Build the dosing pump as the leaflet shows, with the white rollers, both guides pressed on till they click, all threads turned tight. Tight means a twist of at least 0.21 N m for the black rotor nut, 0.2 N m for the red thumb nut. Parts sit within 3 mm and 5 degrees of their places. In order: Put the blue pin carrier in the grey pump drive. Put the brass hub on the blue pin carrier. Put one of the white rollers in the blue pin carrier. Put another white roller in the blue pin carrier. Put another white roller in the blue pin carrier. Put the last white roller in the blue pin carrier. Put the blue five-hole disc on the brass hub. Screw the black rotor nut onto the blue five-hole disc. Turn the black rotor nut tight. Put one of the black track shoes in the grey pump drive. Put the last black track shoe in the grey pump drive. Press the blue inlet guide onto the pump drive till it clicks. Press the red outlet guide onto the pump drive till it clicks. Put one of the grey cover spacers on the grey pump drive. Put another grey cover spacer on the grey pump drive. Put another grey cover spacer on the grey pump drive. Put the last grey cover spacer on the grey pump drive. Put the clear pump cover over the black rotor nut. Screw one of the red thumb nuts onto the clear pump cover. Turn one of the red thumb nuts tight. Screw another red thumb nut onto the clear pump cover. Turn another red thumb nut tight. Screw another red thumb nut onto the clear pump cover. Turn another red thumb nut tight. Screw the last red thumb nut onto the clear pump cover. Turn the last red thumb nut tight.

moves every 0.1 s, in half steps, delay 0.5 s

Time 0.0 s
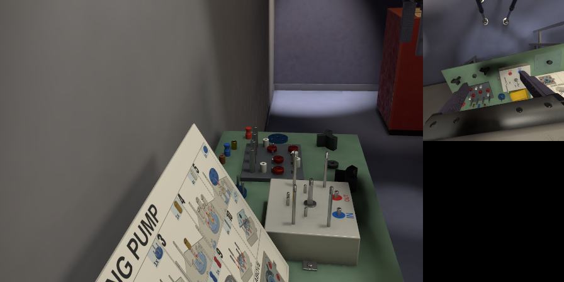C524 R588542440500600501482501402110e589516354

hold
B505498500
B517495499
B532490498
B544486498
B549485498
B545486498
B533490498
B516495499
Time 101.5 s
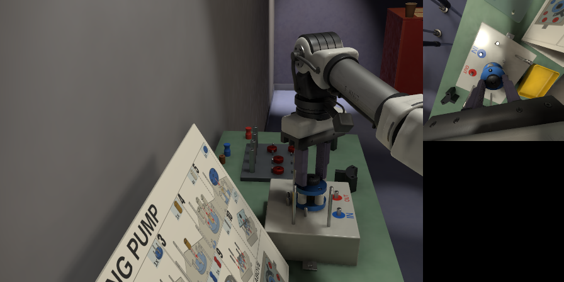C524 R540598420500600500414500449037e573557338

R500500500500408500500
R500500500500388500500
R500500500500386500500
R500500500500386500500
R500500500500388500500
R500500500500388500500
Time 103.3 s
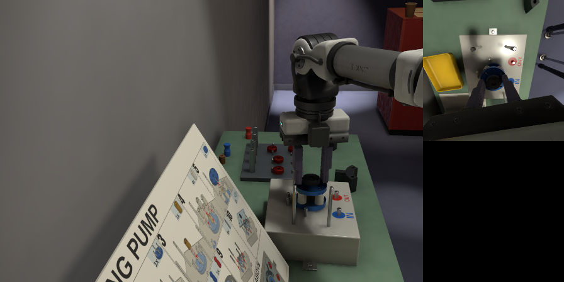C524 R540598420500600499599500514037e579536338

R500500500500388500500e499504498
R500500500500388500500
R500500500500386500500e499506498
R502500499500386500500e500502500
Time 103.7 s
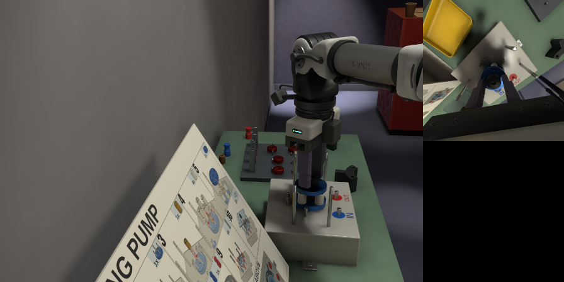C524 R540598420500600499556500583037e579533339

R500502500500388500500e498506499
R500500500498388501500e498500501
R500500500500386500500
R500500500500386500500
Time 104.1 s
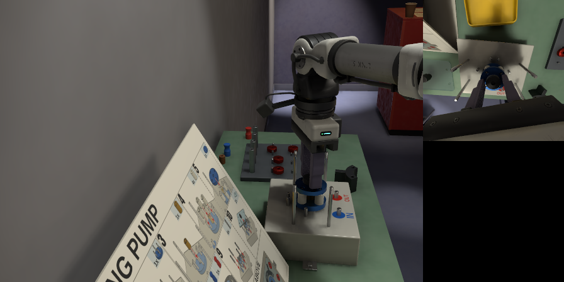C524 R540598420500600500477500597037e580533339

R500500500500394500500e511462509
R500500500498434501500
R500500500500476500500
hold
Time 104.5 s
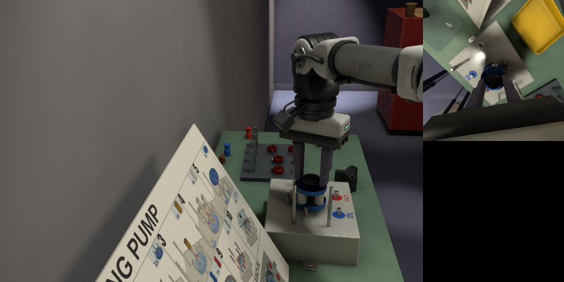C524 R540598420500600500412500548037e579534339

R500500500500500500463
hold
hold
hold
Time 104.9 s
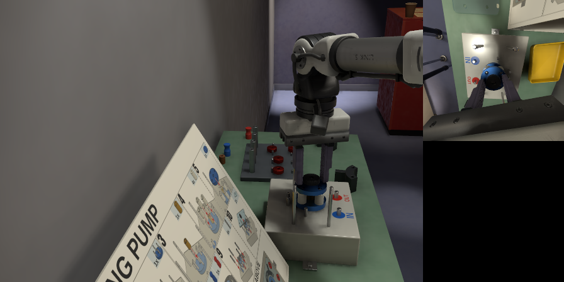C524 R540598420500600499401500489037e581527340

hold
hold
hold
hold
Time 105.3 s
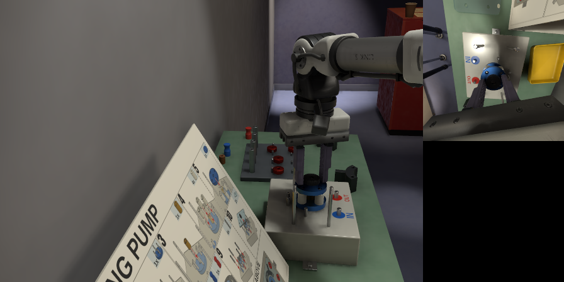C524 R540598420500600500401500489029e581527340

R500500500500546500500
R500500500500592500500
R500500500500612500500e487548489
R500498500500612500500
R498498501500612500500
R498498501499612498500
R498498501499612498500
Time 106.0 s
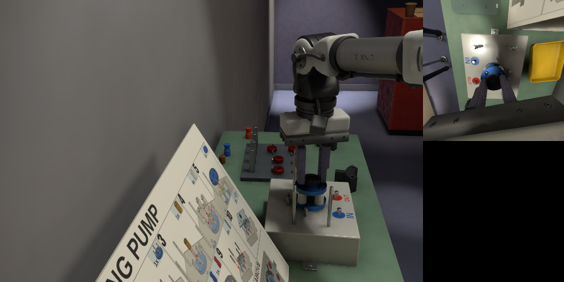C524 R540598420500600500400500501028e581528340

R498498501500612500500e489540497
R498498501500612500500
R498498501500612500500
R498498501500612500500
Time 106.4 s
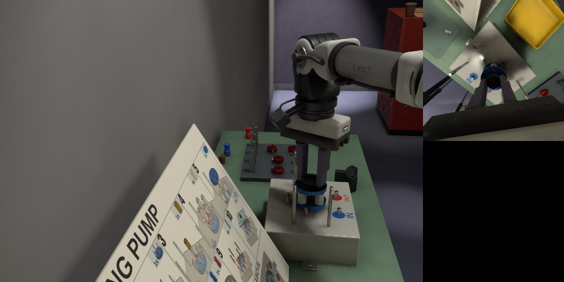C524 R540598420500600500433500574028e579537338

R496498501500614500500
R496498501500614500500
R498498501500612500500
R499498502500612500500e500496500
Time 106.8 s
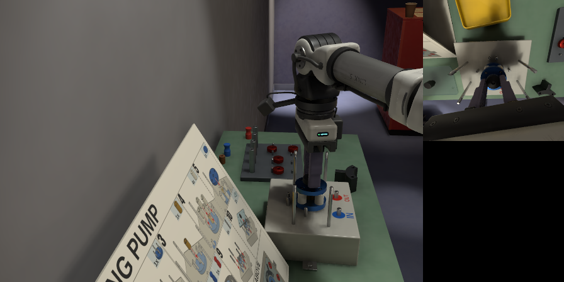C524 R541598420500600500510500600028e577545337

R499498502500612500500
R499498502499612498500
R499498502499614498500e497500503
R499498502499614498500e501484502
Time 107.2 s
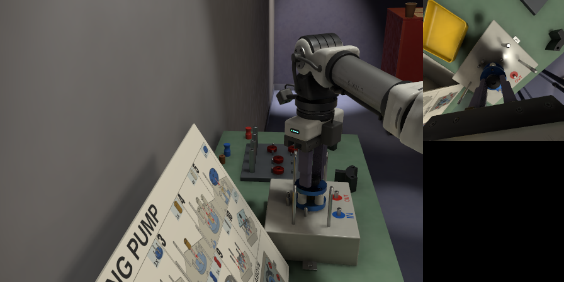C524 R541598420500600500580500559028e575551337

R499498502499614498500
R499498502499616498500e494512502
R498498501500610500500e502490499
R498498501500570500500
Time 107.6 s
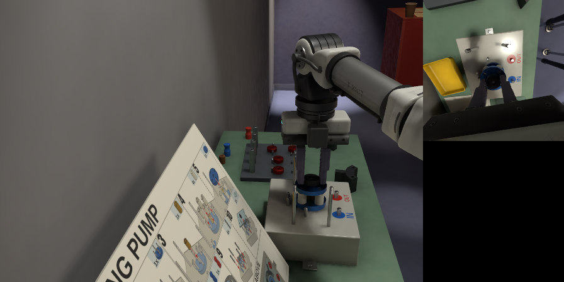C524 R540598420500600500598500482028e575553337

R501498502500528500500
hold
hold
R501498502500502500510
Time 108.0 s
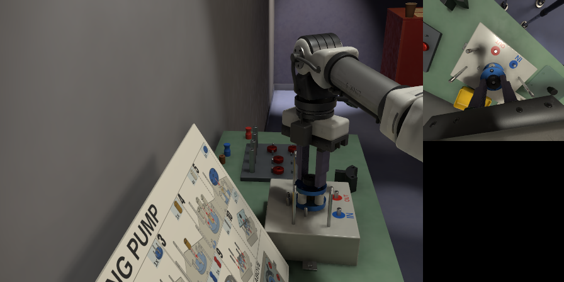C524 R541598420500600500553499415029e574553337

R500498500500502500509
hold
hold
R500500500500476500500
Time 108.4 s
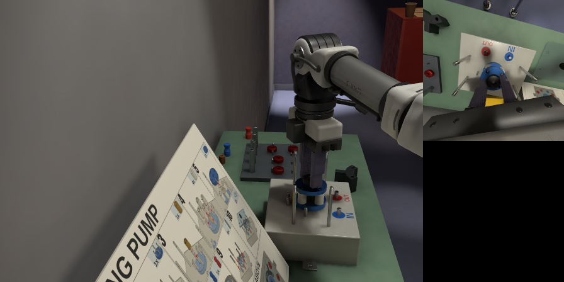C524 R540598420500600500526500403028e575551337

R500500500500430500500
R500500500500398500500
R500500500500388500500
R500500500500388500500
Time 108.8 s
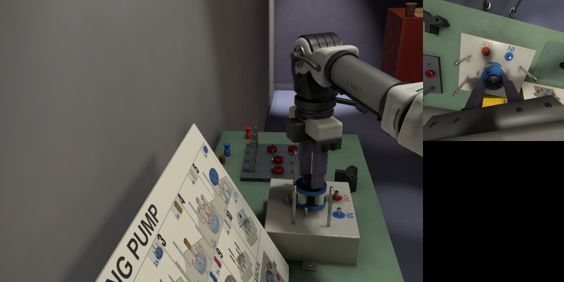C524 R540598420500600500525500403037e575551337

R500500500501388502500
R500500500501388502500e513458503
R502500499500388500500
R502488501500410500500
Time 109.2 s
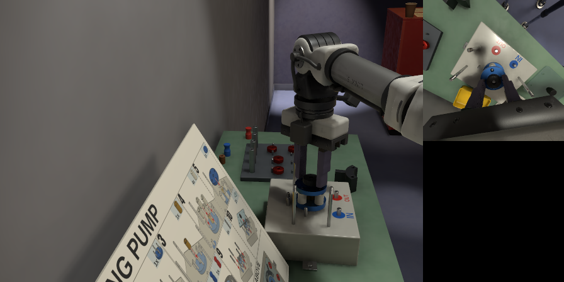C524 R540598420500600499571499430037e576548337

R503468503500450500500
R509450516500476500500
R520442536500476500500e487478520
R534450557500468500483e469488531
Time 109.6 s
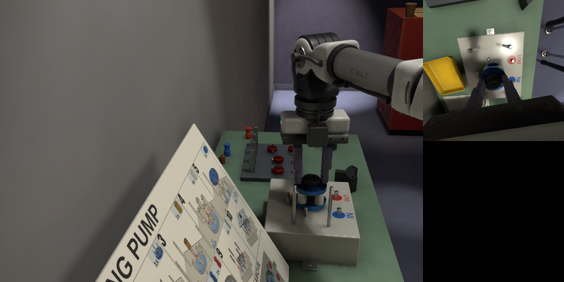C524 R540598420500600499600500505037e578540338

R545466575500464500500e454496544
R550484586500462500500e445496557
R551502590500462500500e439504564
R550526584500462500500e439512566
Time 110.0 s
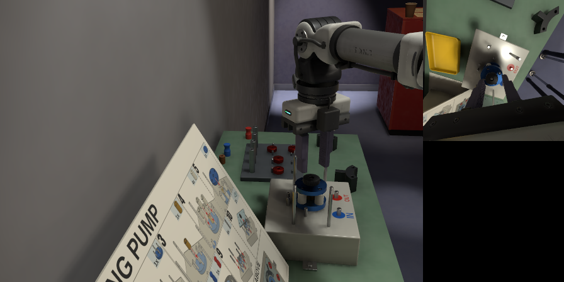C524 R542590423500600500591500541037e579532339

R542554571500462500500e450510559
R537572560502462499500
R534582555502462501500
R530582548502464501500
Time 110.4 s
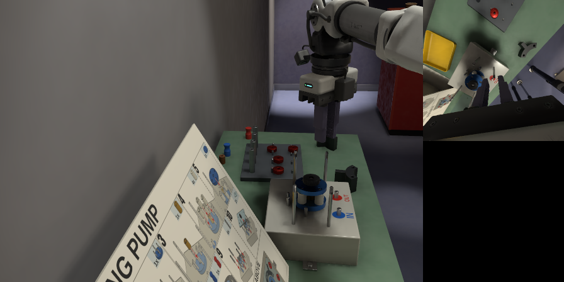C524 R552584439500600499577500564020e571530348

R526576543500466500500
R522562535500472500500
R516544527502480499500
R509526516502488499500
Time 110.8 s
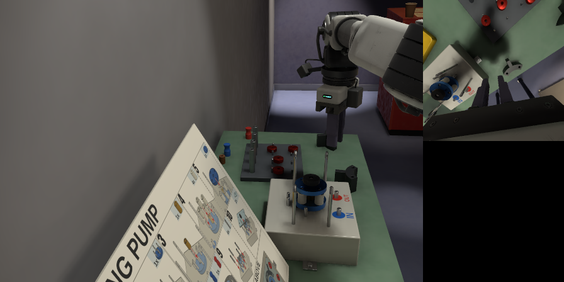C524 R561596454500600499556500583020e559532362

R504512505
hold
hold
hold
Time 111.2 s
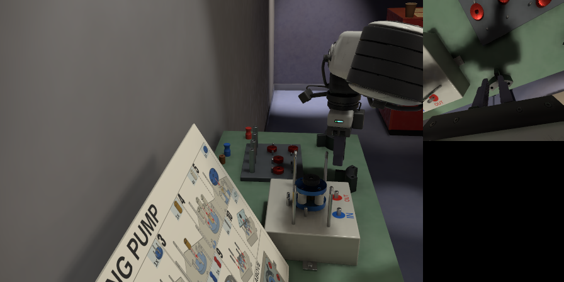C524 R566611463500600499536501593020e553533374

R500510500
R500522500
R501528502
R501528502
R500524500
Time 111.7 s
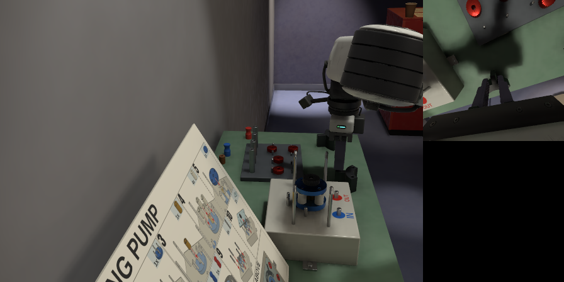C524 R567614464500600500532500595020e551534377

R500516500
R500508500
hold
hold
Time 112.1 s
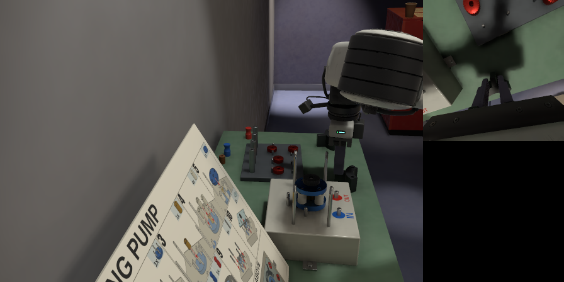C524 R566618464500600500532500595020e551536378

hold
R500500500500502500480
hold
hold
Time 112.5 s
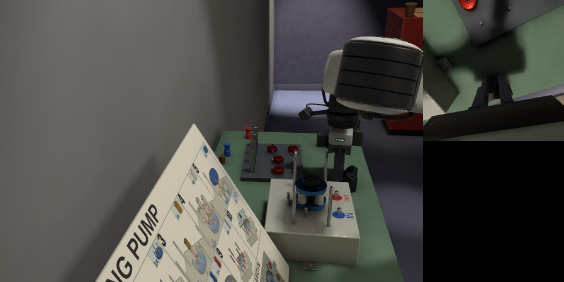C524 R566621464500600500532500595020e550538379

hold
hold
hold
R499488498
R499470498502504499500
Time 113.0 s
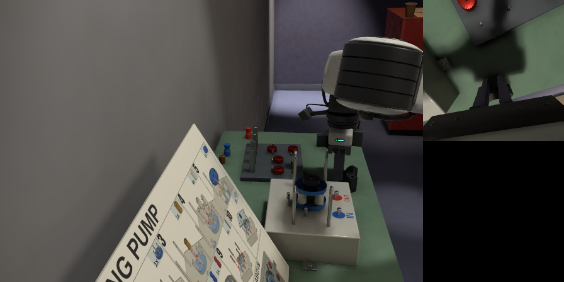C524 R566621464500600500533500594011e550538378

R492446494502510499500
R484428486500518500500
R476416480500522500500e523478463
R473410476500524500500e518502458
R470408473500524500500e512518461
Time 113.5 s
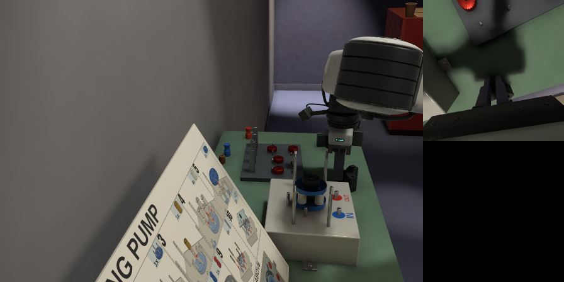C524 R566621464500600500533500594011e550537378

R467408472498524501500e513508472
R460414467498524501500
R452426459498526501500
R441448450499526498500e526494460
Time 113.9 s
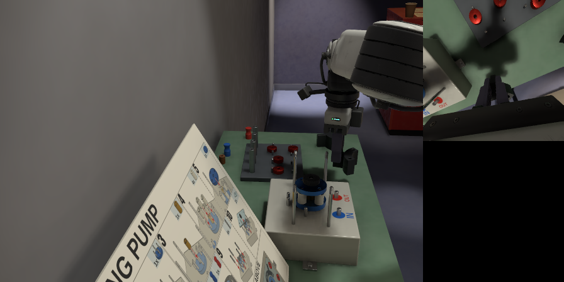C524 R564606461500600501544499590011e554532372

R430478440499524498500e525506456
R424502436500524500500
R424518434500526500500
R435534443498524501500
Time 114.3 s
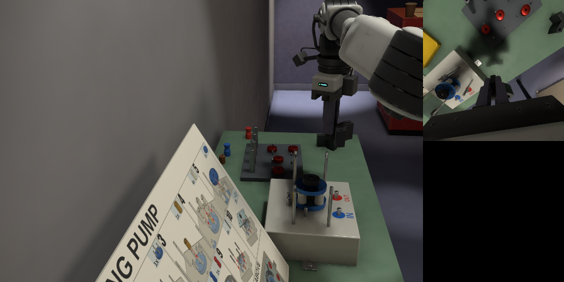C524 R557587455500600501560500580011e557534364

R452550461499520502500
R471560479501512502500
R489562491
R498556499500502500500
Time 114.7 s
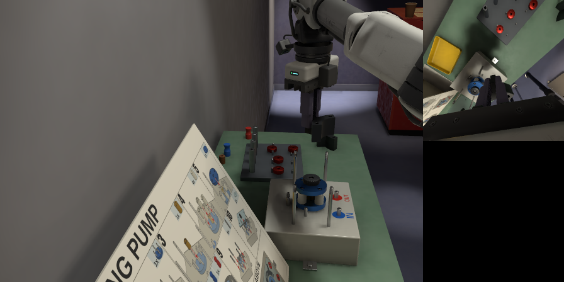C524 R542580443501600501574499568011e562536355

R501546502
R502532501
hold
R500502500
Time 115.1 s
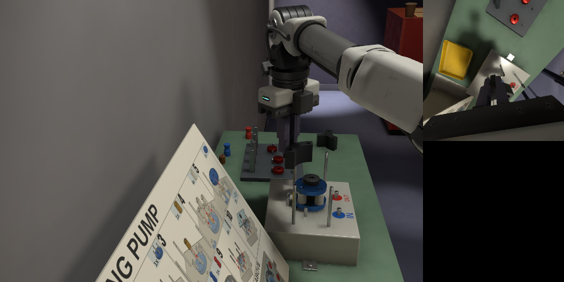C524 R531590434500600501582499557010e564544350

hold
hold
hold
R501504502498498501500
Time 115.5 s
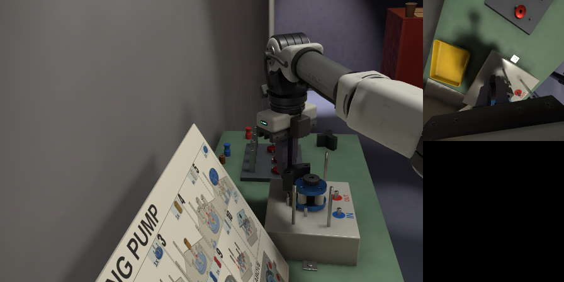C524 R531600434500600501583499556010e564549349

R499508502
R498508501
R500508500
R502510499
R500510500
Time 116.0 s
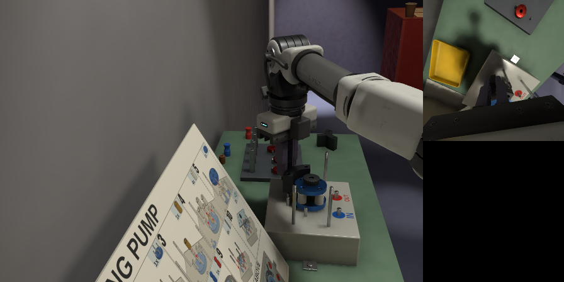C524 R531600434500600500583499556010e564549349

R500510500
R500510500
R500510500
R500510500
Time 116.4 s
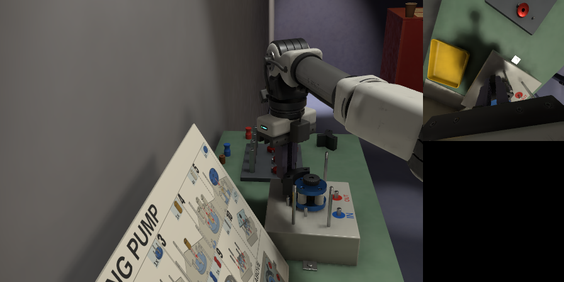C524 R531602434500600500582500557010e563550349

R500508500
R500506500
hold
hold
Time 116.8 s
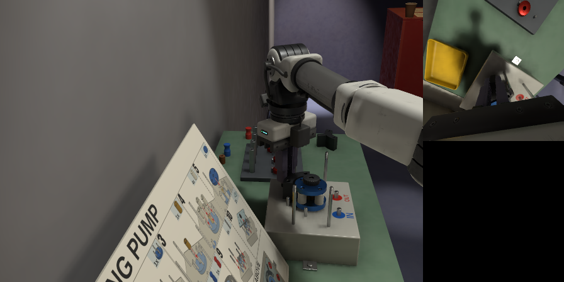C524 R531605434500600500582500557010e563551349

R500502500500500500510
R500502500500500500505
hold
hold
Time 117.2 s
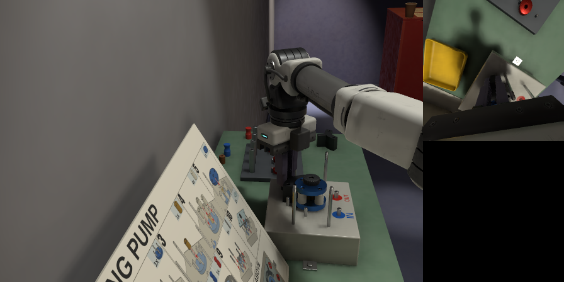C524 R531606434500600500582500557010e563552349

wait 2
R500488500
R500468500
R498450501
R500442500
R499438498
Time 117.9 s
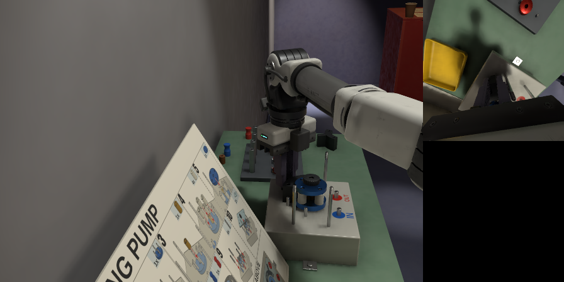C524 R531607434500600500582500557015e563552349

R499436498
R506442513500494500505
R516452535500486500500
R526470559500478500500
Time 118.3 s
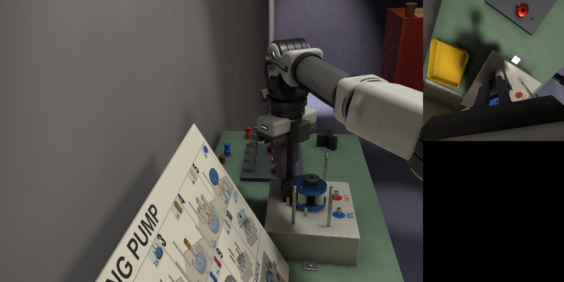C524 R531600434500600500582500557015e563549349

R534492580500472500500e466478559
R539512591500470500500
R540526593500470500500
R541532588500470500500
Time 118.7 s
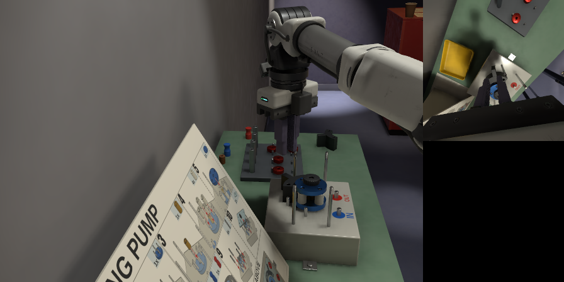C524 R531587435500600500582500558015e564542351

R541536588500470500500
R541538588500470500500
R539540589502470499500
R538540587502470499500
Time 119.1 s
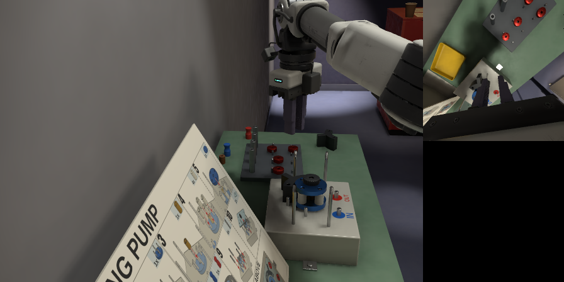C524 R538584451500600500569500572020e558536362

R540538586500470500500
R540538586500470500500
R539540589502470501500e488516592
R538540587502470501500
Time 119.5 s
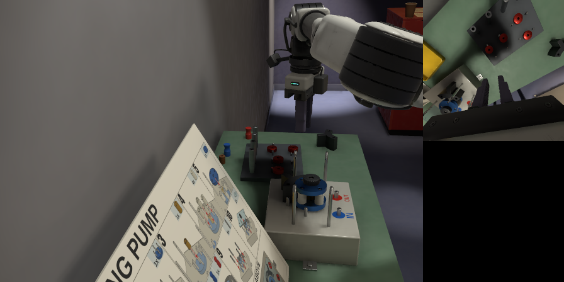C524 R547592470500600499551501586020e551534379

R540540586500470500500
R537536581500472500500
R535532573500476500500
R527526559500480500500
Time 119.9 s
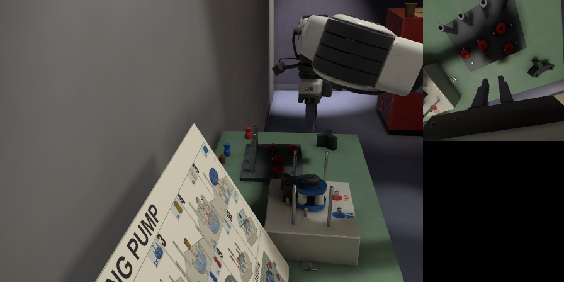C524 R556600488500600499531501595020e547534399

R520520544502484501500
R512512528502490501500
hold
R501500502
